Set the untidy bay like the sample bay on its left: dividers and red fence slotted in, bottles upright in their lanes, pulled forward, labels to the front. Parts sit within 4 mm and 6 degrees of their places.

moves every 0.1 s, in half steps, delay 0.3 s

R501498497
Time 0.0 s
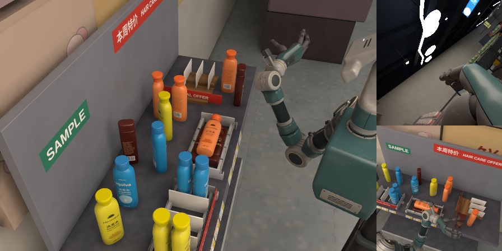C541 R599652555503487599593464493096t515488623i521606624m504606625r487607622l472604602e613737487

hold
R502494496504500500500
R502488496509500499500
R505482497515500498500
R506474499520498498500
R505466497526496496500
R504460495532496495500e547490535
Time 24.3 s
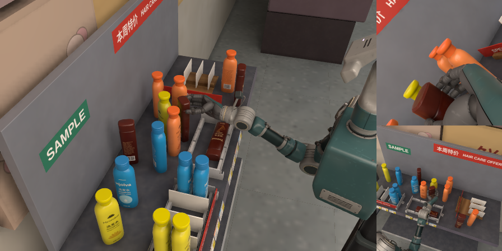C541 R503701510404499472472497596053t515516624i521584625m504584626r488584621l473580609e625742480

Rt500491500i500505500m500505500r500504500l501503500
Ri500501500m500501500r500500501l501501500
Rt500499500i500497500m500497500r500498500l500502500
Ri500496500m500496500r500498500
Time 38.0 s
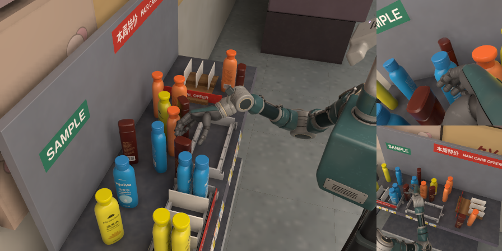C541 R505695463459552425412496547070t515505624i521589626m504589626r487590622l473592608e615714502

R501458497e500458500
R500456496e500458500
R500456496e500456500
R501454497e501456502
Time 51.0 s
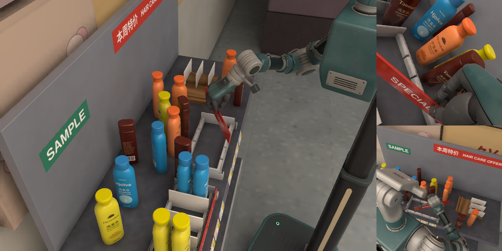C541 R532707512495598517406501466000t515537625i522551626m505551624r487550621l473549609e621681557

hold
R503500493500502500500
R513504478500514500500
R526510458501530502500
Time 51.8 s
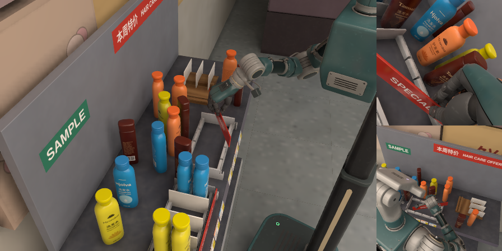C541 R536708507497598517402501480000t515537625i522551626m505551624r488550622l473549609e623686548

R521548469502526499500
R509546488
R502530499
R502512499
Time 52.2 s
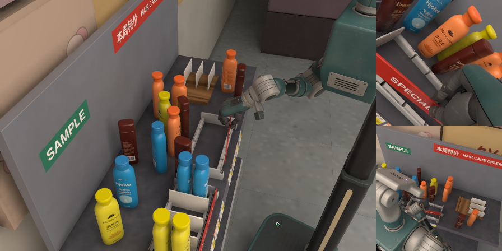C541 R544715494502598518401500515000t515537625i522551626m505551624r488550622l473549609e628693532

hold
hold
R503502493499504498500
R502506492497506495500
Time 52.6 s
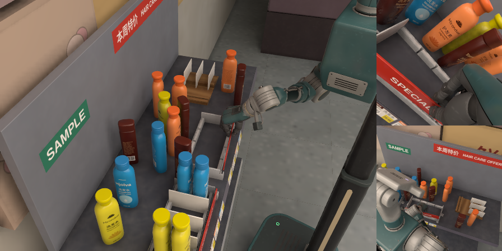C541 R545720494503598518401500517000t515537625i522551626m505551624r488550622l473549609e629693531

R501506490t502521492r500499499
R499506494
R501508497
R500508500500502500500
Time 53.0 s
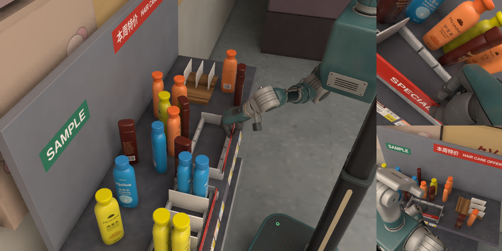C541 R545721493506598517402503520000t515537625i522551626m505551624r488550622l473549609e629693529

R499508498
R496506498498504501500
R497508495
R500508493498500501500e500500504
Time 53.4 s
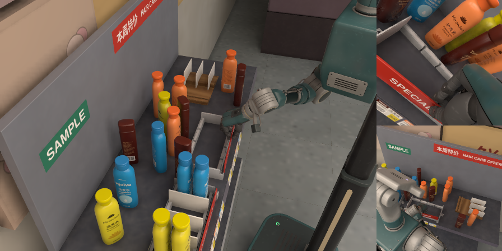C541 R545723493506598516402503520000t515537625i522551626m505552624r488551621l473549609e629693529

R503510493497498502500e503498510
R502510499497498502500
R498508501496498500500
R497508502496496500500
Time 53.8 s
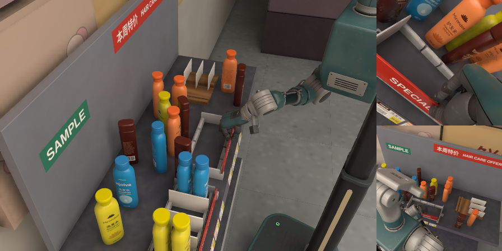C541 R544725492506599515402503521000t515537625i522551626m505552624r488551622l473549609e629693530

R498510501
R503510501498500501500
R503506498
hold
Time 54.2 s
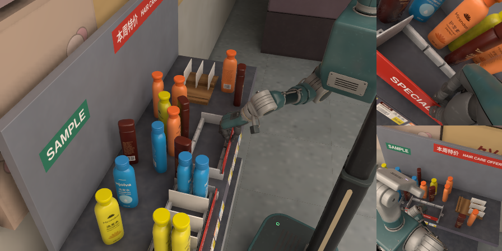C541 R544727492505599512402503519000t515537625i522551626m505552624r488551621l473549609e630693531

Ri498492497m500496498
hold
hold
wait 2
R502502499
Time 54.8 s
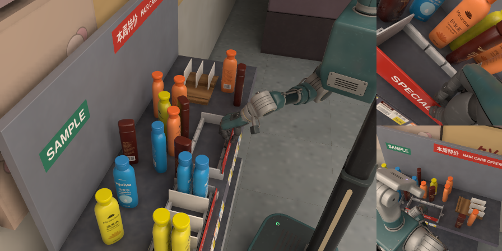C541 R544728492505599511402502519000t515538625i520551626m504552624r488551621l473549609e631693531

hold
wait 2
R501484497
R501468497
R498458497t503522492i500493497r500499500
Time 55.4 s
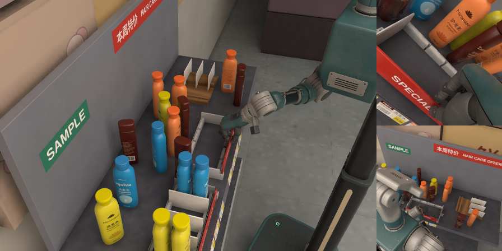C541 R544728492505599511402502520000t515538625i520551626m504552624r488551621l473549609e631693531

R500462496503500501500
R502476496510500501500
R504490495518500499500
R503500493522502498500
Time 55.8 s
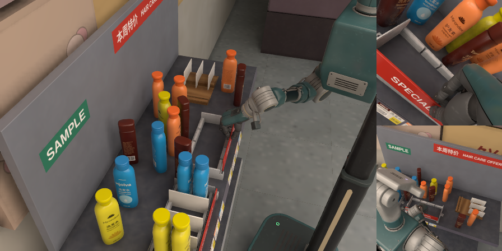C541 R544721492504599512402502519000t515538625i521551626m504552624r488551622l473549609e629693531

R502502492521502499500
R501502495513500502500
hold
R502500499
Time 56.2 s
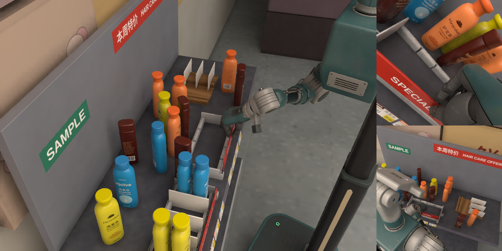C541 R545720492505597525402500520000t515538625i521551626m504552624r488551622l473549609e626693528

hold
hold
R502500499496500500500
R501500502489500502500
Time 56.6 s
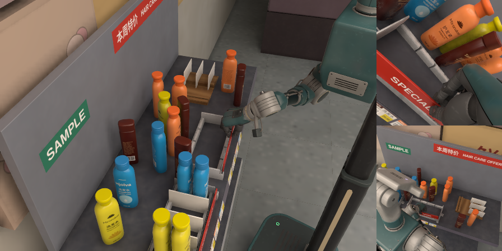C541 R545720492504596527402499520000t515538625i521551626m504552624r488551622l473549609e626693528

hold
hold
hold
R501506497
R501514497
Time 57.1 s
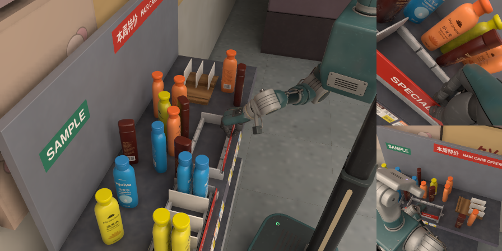C541 R545720493504598522402499520000t515538625i521551626m504552624r487551622l473549609e628693529

R502514499
R502510499
R497508499500502500500
R496508498
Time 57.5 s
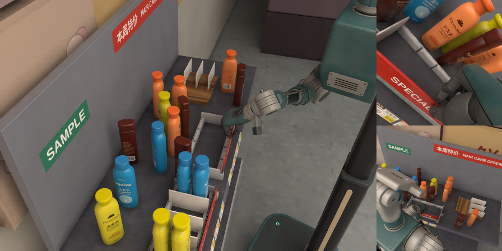C541 R545722492504598522402499520000t515538625i521551626m504552624r488551622l473549609e629693529

R497508495498502501500m500495497r500497499
R500508493497502502500
R501510495497500502500
R503510498496498500500e504498511
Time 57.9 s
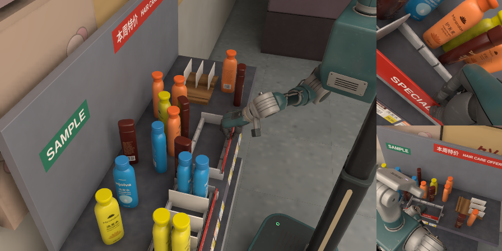C541 R544724493504598522402499521000t515538625i521551626m504552624r487551622l473549609e629693529

R500508500496496500500e502498515
R497506502497496502500
R498508501
R503510501498500501500
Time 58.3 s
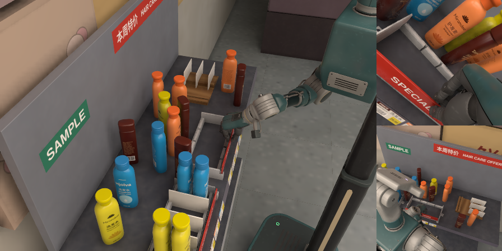C541 R545726492503598519402499521000t515538625i521551626m504551624r487551622l473549609e630693530

hold
hold
hold
R501510497499500498500
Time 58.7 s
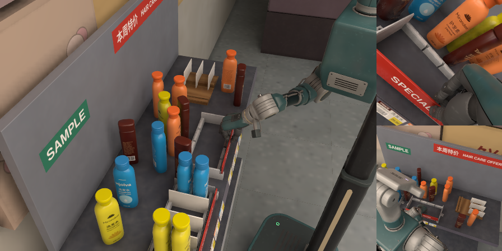C541 R544728493502599517402499519000t515538625i521551626m504551624r487550622l473549609e631693531

R501518497
R501520497
R502516499t501517494i500495498m500497498
R502508499500498500500t500506499i500498500m500499500r500499500
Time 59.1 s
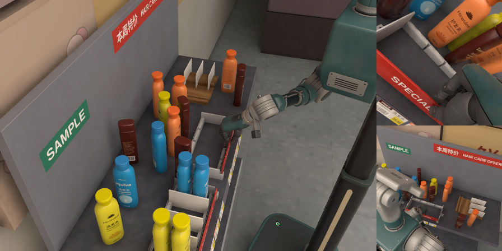C541 R544730492503599516402500519000t515538625i521551626m504551624r487550622l473549609e631693531

Rt500499500i500501500m500501500r500501500
Rt500499500i500502501r500502500l500502500
Rt500499500m500502500r500503500l500503500
Rt500499499i500505501m500503500r500503500l500504500
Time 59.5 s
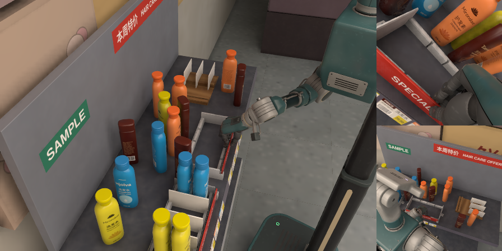C541 R544732493503599516402500519001t515536626i521552626m504552624r487550622l473549609e632693531

Rt500496499i500506499m500506500r500507500l499506500
Rt500492499i500510498m500509501r500511500l499513500
Rt500495499i500512499r500509500l500512500
Rt500499500i500507500
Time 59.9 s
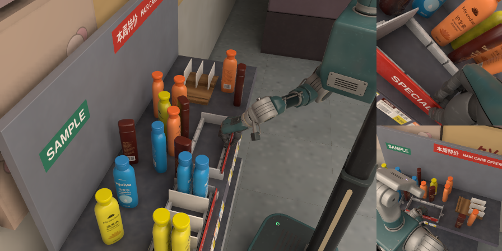C541 R544732493503599516402500519006t515534625i521554627m504555624r487554622l473553609e632693531

hold
Rl500501500
Ri500499500
hold
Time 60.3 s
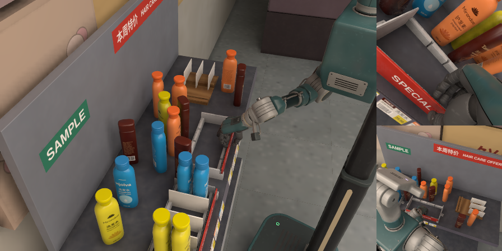C541 R544732493503599516402500519018t515530624i521564626m504562625r487563622l473565609e632693531

hold
hold
hold
hold
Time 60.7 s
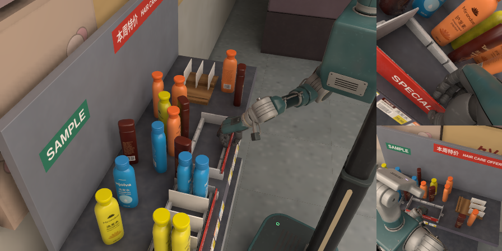C541 R544732493503599516402500519017t515531625i521563626m504562625r487563622l472565609e632693531

hold
hold
hold
hold
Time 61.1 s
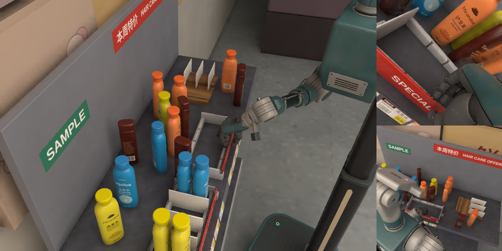C541 R544732493503599516402500519017t515531625i521563626m504562625r487563622l472565609e632693531

hold
E500504
E500522
E500548
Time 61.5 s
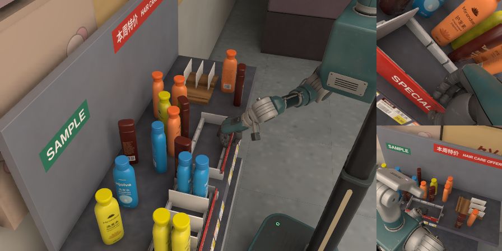C541 R544732493503599516402500519017t515531625i521563626m504562625r487563622l472565609e632693531

E500569
E501570
E501550
hold
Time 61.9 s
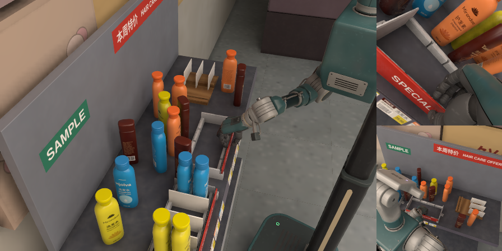C541 R544732493503599516402500519017t515531625i521563626m504562625r487563622l472565609e632693531

hold
hold
hold
hold
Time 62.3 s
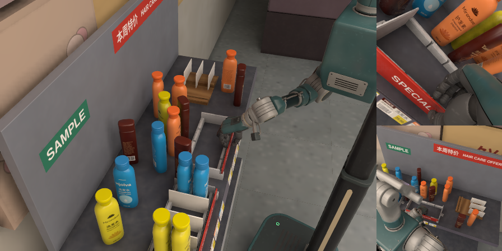C541 R544732493503599516402500519017t515531625i521563626m504562625r487563622l472565609e632693531

hold
R501476497t500498500i500502500m500503500r500502500l500503500
R500454500500502500500t500496500i500504500m500505500r500504500l500505500
R495444515
R491452536497500499500e488490531
R485466569
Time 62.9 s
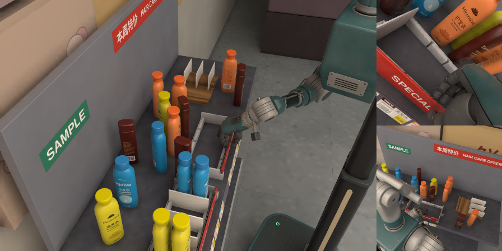C541 R544729493502599516402499519019t515530625i521564626m504564625r487564622l473566609e631693531

R482478595496500500500
R480484607
R479482608497500502500
R479482608497498502500
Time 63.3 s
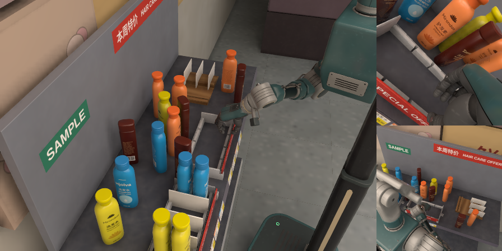C541 R542720503503599515402500519025t515527625i521567626m504567625r487567622l473570609e630691540

R478484611496498500500e509466569
R478484611e507464566
R477482609496500500500e505464560
R479484608e507464554
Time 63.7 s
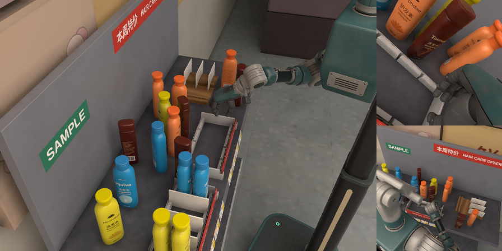C541 R537717526502599511402499518025t515527625i521567626m504567625r487567622l473570609e633685554

R479484608497500502500
R480482607497500502500
R479482608496500500500
R479482608496498500500
